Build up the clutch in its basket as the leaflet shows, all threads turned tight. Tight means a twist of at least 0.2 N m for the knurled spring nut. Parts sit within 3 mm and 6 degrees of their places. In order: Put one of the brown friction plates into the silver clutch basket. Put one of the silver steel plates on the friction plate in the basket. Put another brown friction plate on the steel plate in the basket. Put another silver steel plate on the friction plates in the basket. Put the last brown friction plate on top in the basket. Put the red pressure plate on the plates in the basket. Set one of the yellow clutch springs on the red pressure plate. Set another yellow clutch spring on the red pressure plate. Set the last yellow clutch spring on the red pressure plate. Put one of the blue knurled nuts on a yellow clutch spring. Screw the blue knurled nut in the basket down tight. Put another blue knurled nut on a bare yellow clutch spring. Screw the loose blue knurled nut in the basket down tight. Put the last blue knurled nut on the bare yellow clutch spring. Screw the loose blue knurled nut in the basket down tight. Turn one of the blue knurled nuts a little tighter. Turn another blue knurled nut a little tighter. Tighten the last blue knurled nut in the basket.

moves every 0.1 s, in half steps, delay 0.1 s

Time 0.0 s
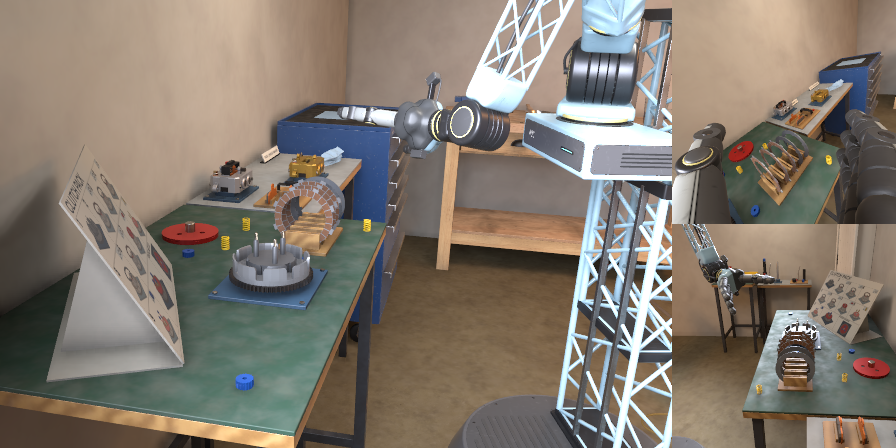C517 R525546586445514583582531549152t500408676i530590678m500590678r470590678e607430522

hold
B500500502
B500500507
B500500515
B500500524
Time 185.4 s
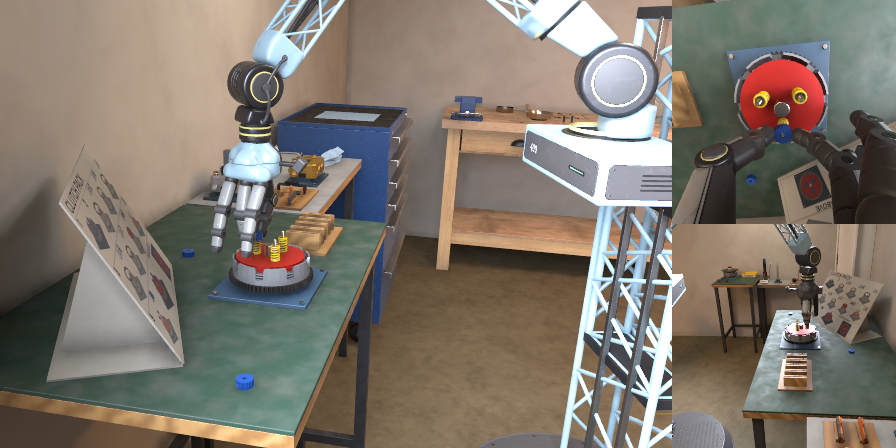C517 R462593544500600500449500414020t500475676i530595676m500519677r470595676e534438576

R499498499500534500500
hold
hold
R500500500500500500500
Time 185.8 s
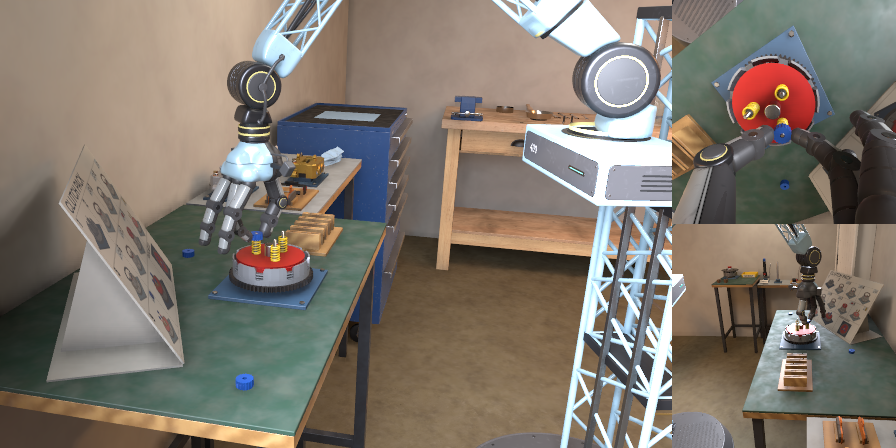C517 R462593544500600500430500429020t500475676i530595676m500519677r470595676e534438574

hold
hold
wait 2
R500500500500484500500t500505499m500495499
R500500500500468500500t500501500m500499500
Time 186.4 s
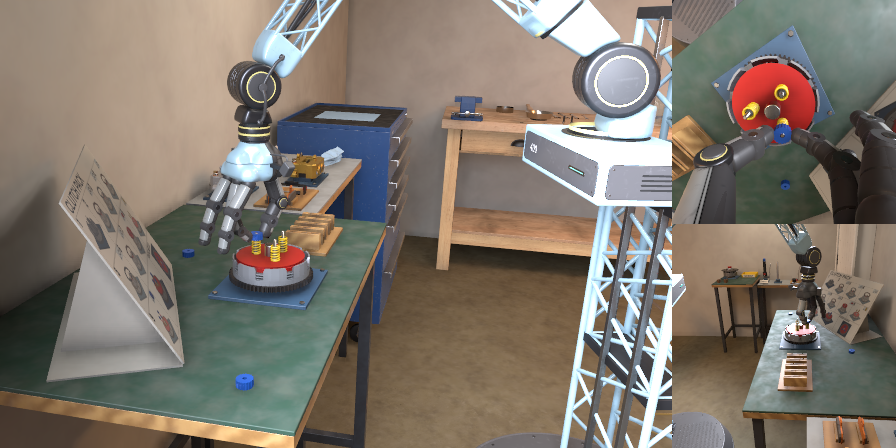C517 R462593544500600500430500429020t500475676i530595676m500519677r470595676e534438574

R500500500500438500500t500499500m500501500
R501500499500412500500
R503500500500398497500t500499500m500501500
R503500500500394497500m500501500
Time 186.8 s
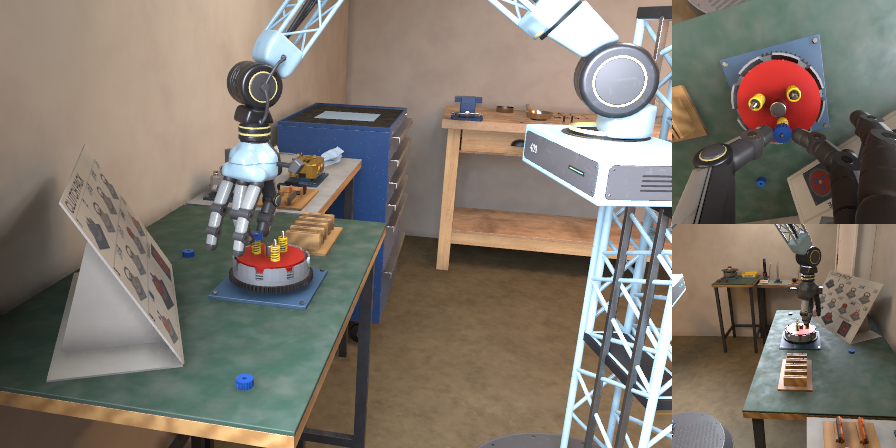C517 R462593544500600500471500404024t500473676i530595676m500520677r470595676e534440582

R501502501500396500500t500498499m500502499
R501500501500400500500
R501500501500400500500t500499500m500501500
R500500500499400499500t500501500i500507497m500502500r500507497
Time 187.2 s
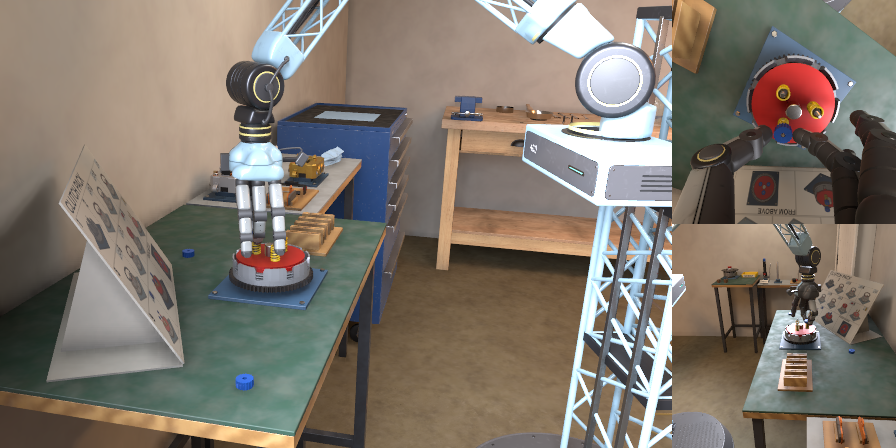C517 R463592544500600501543501410027t500472676i530595676m500522677r470595676e534445592

R501502501499402499500t500501500i500518490m500502501r500517491
R500500503500404500500i500518489r500517490
R501500501500404500500i500516489m500502501r500514491e497538551
R500500500500406500500i500512491r500512491
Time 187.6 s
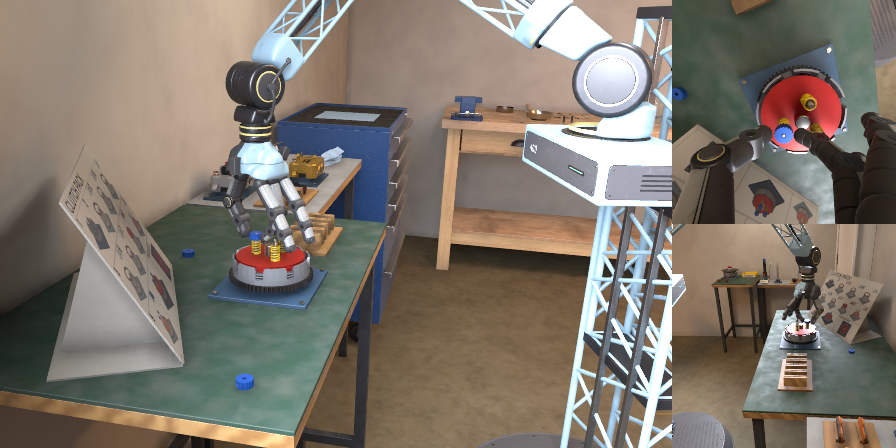C517 R463592545500600500592500460029t500472676i530611667m500524678r470611668e533451603

R500502503501408499500r500511491
R501500501500410500500i500506496r500508493
R500500500500410500500i500504497e499536540
R500500503500410500500i500503498r500503498
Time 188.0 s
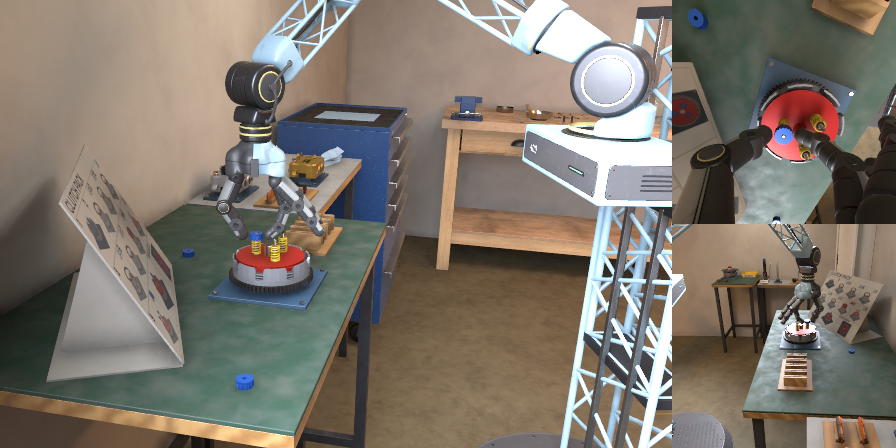C517 R463593545500600500597500525030t500472676i530623659m500525678r470623659e533459611

R499502501501408499500
R500500500501408499500i500501499
R500500500500410500500
R500500500499412499500
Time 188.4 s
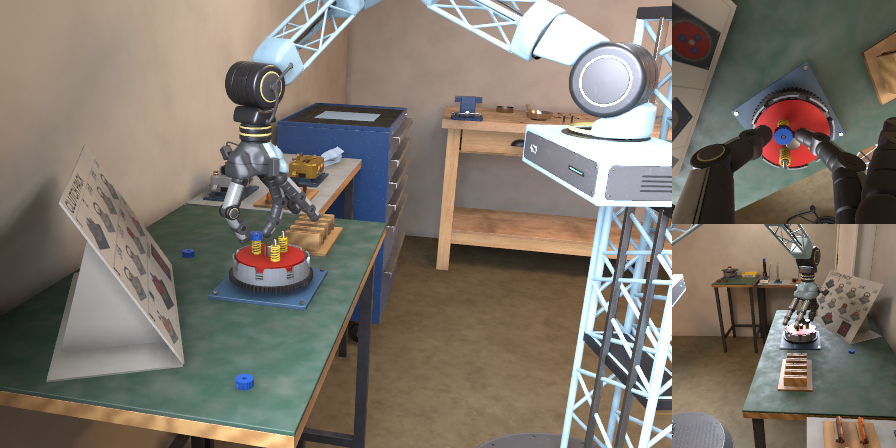C517 R463592545500600501561499579030t500472676i530624658m500525678r470625657e533465617

R500500500499412499500i500503497
R499500499500412500500
R499500501500412500500
R500500500501412499500
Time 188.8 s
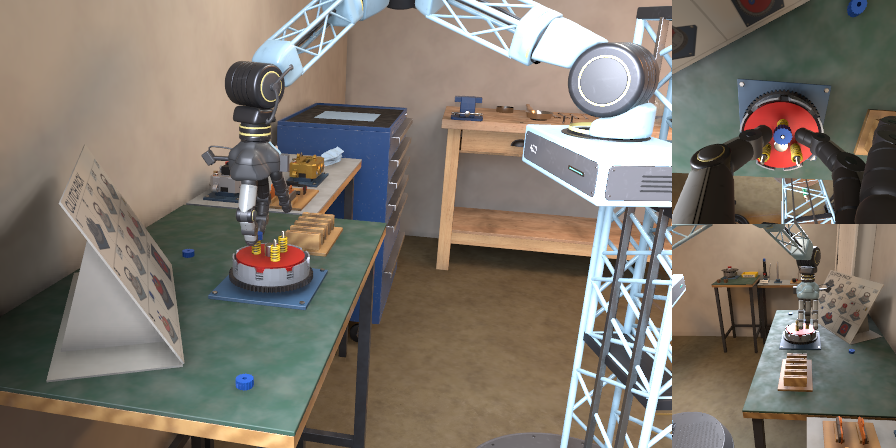C517 R462592545500600500501500600030t500472676i530622660m500525678r470625657e533471622

R499500499500414500500
R499500499500414500500
R500500500500412500500e500530518
R500500500501412499500
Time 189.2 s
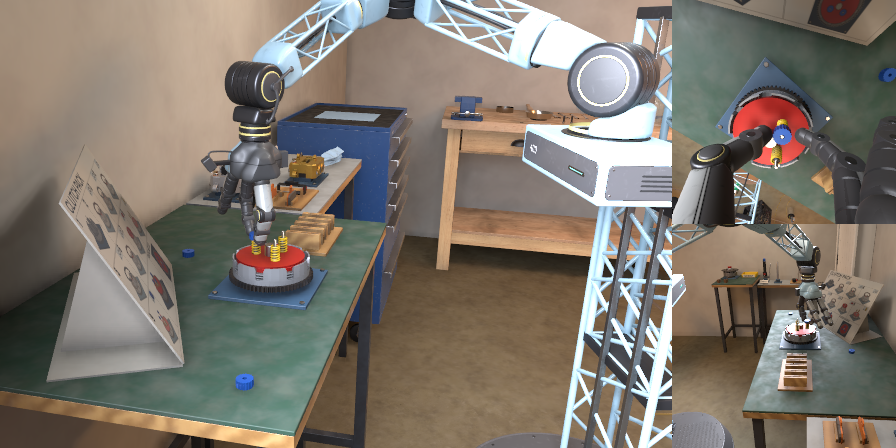C517 R462592545500600500442500582030t500472676i530622659m500525678r470625657e533477625

R500502500501414499500
R499500499500438500500
R500500500500472500500
hold
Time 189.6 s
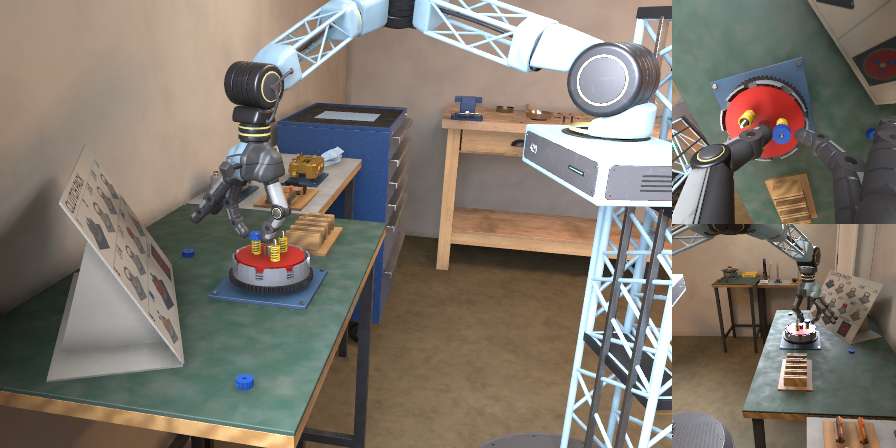C517 R462593545500600500409500542030t500472676i530622659m500525678r470625657e533480627

hold
R501500496
Rt500501500
hold
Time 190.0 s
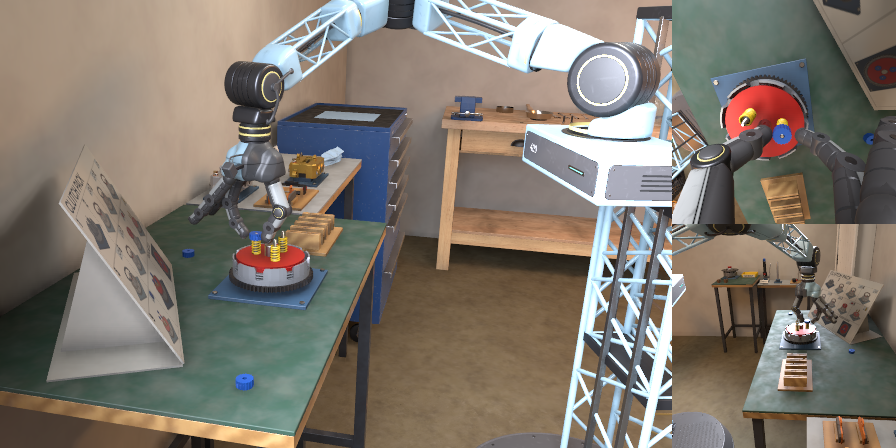C517 R462593545500600500409500542029t500472676i530622659m500525678r470625657e532480627

R501500499
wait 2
R500500500500510500500t500502500i500503497m500498500
R500500500500526500500t500505500m500495500
R500498500500554500500t500503499i500502498m500495498r500499501
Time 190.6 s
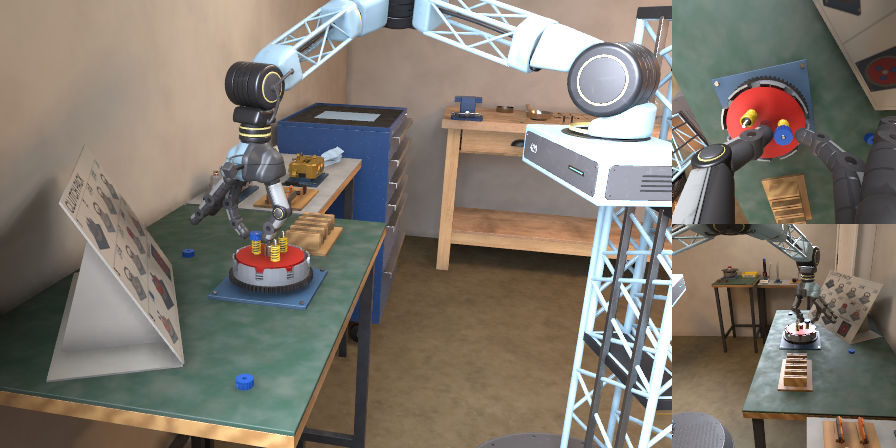C517 R462593545500600500412500547027t500474676i530622660m500524678r470625657e532479626

R500498500500576500500t500501500i500503497m500499500r500500499
R500498503499586501500t500502499i500503497m500496499r500499500e502480491
R501500501499588501500t500508498i500501499m500488497r500496503
R501500501500590500500t500513496i500497503m500480493r500494505
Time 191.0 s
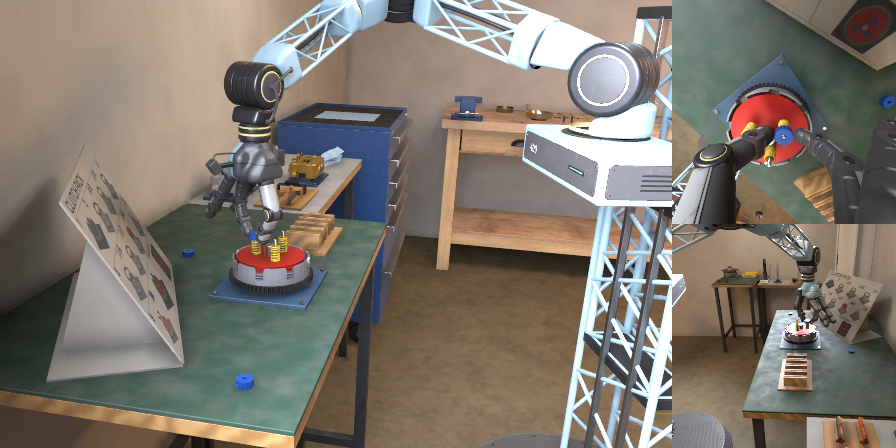C517 R462593545500600500448500585023t500476675i530621661m500522678r470623658e533475624

R500500500500590500500t500514495i500493505m500479492r500492506
R501500499500588500500t500514495i500492506r500492506
R503498500499588501500t500512495i500492506m500480492r500492506
R501498499500588500500t500512496i500492505m500481493r500492505
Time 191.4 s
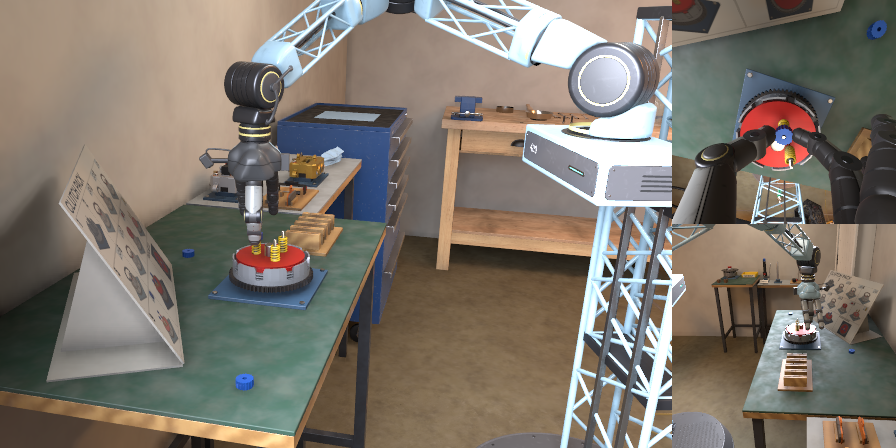C517 R462593545500600500509500600019t500478675i530613666m500520677r470615664e533469620

R501498499500588500500i500494504r500492505
R501498499501588501500r500492505
R501498499501590501500t500511496i500495503m500481493r500493504
R501498499500590500500i500496502m500482493r500493504e502474477
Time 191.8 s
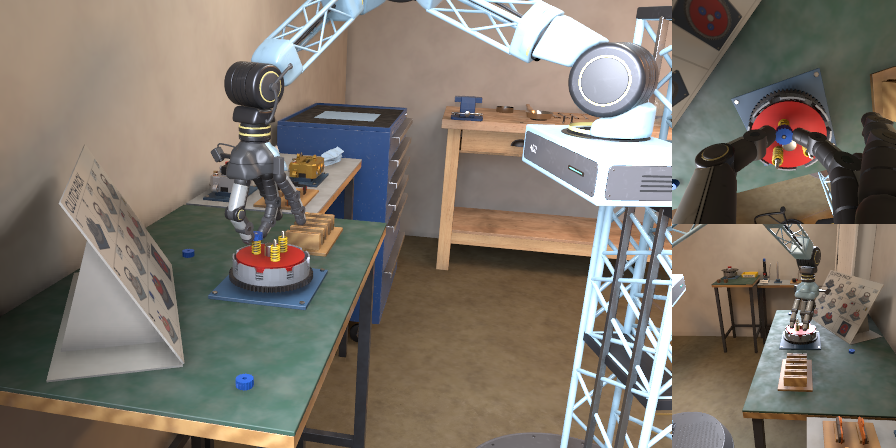C517 R462593545500600501567500574019t500478675i530606671m500520678r470605671e533463615

R501498499499590501500t500510496r500493504
R503498497499590501500i500498501m500483494r500494503
R501498496500592500500i500497502r500495503
R500498497500594500500i500496502
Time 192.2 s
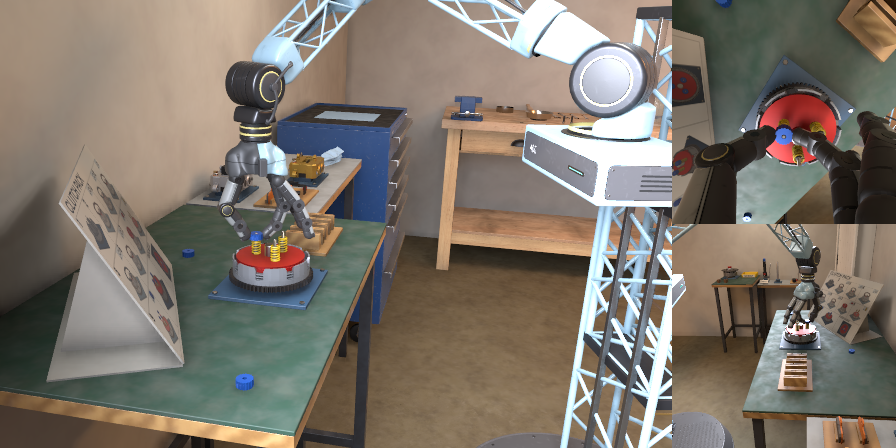C517 R463593545500600500598500518020t500477675i530602673m500520678r470597675e533457609

R498498496500592500500t500511496i500498501e501458450
R498498496501594501500
R498498496501596501500i500499500m500483493
R498498496500596503500
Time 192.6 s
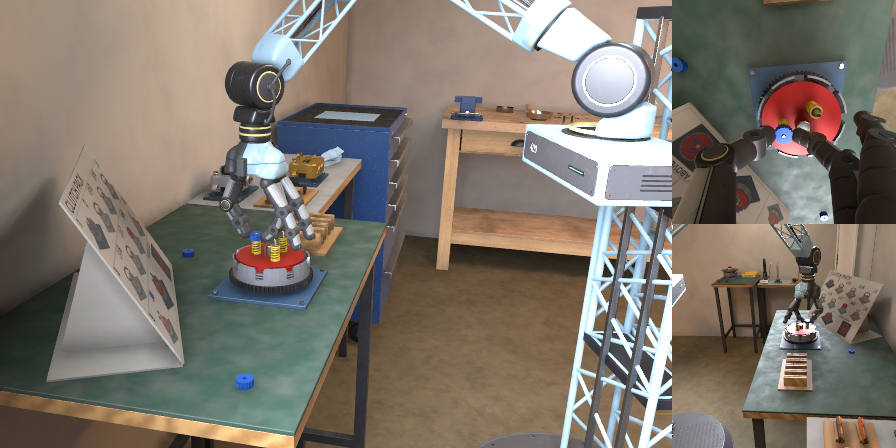C517 R463593545500600501588500452020t500477675i530599675m500520678r470595676e533449599

R497498497499596501500
R497496497500584500500t500512496i500497501m500482493
R497496497500550500500
Ri500497501
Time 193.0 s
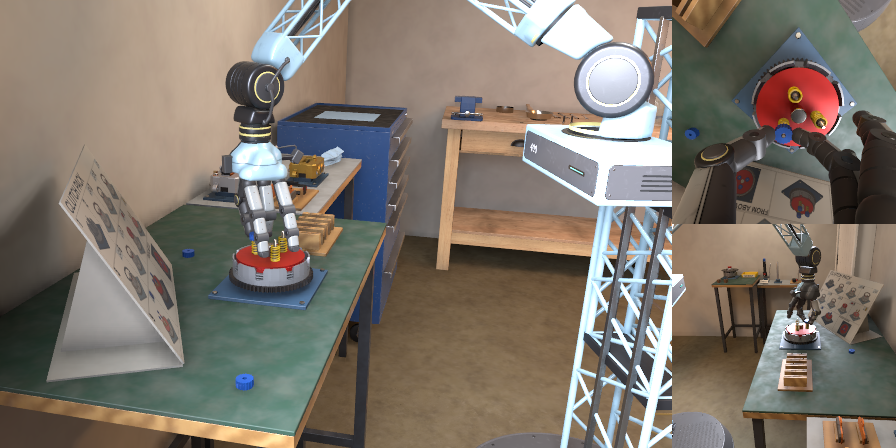C517 R462593544501600500543500410020t500477675i530596676m500520677r470595676e533445592

hold
R499498499
Rt500508497m500489496
R499498499500496500500t500502499m500497499
R500498497500488500500t500499500i500501500m500501500
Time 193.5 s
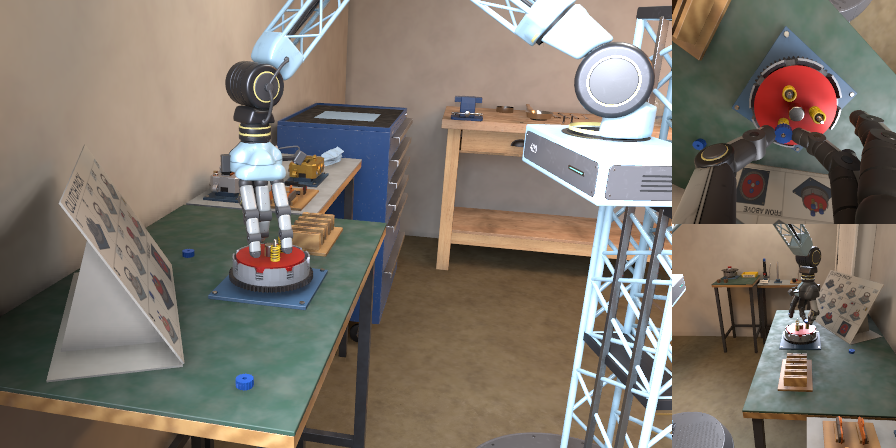C517 R462593544500600500541500409020t500476676i530594676m500520677r470595676e533445592

R500500497500476500500
R503500497500470500500t500499500m500501500
R501502499500480500500m500501500
R501500499500492500500t500497500m500504500
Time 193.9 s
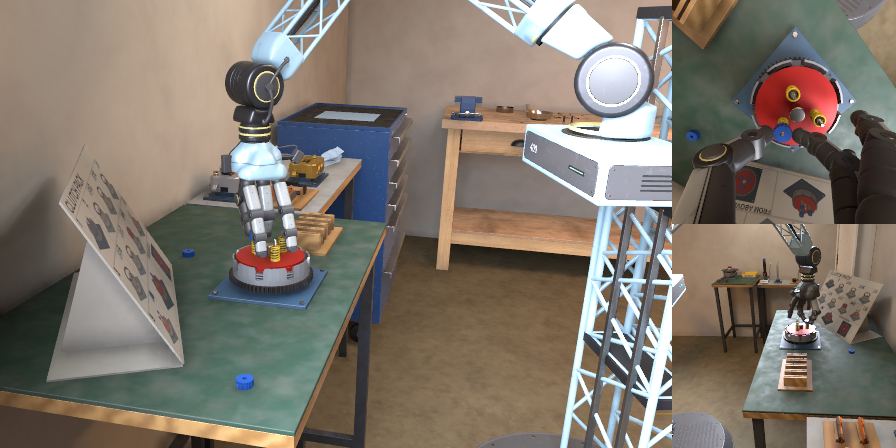C517 R463593544500600500555500416024t500474676i530595676m500521678r470595676e533446594

R500500500m500503500
Rt500498499
hold
Rt500501500i500525484r500524485
